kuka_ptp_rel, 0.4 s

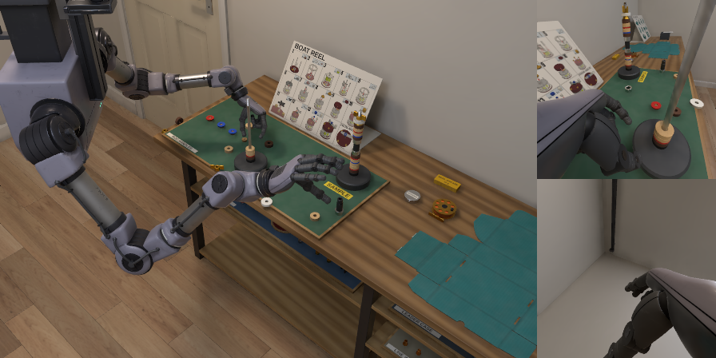R joints 26 14 111 138 30 -136, 685 -318 495, 92 -36 -18, 16 -9 98, 96, tips 15 -12 123, 26 105 124, 5 106 125, -16 106 122, -40 102 103. L joints 5 39 92 68 -65 2, 490 391 105, -11 -48 -87, -99 10 7, 28, tips 15 -17 124, 23 -76 126, 5 -44 74, -11 -40 66, -27 -38 59. Torso joints 491. Base. Camera 544 -1308 1369, 0 75 -66, 100 -1 -1

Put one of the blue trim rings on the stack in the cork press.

R: PTP_REL {A1 0.05, A2 0.01, A3 -0.05, A4 0.01, A5 -0.02, A6 0.01}
L: PTP_REL {A1 -1.98, A2 9.46, A3 -11.87, A4 16.97, A5 2.71, A6 -14.66}
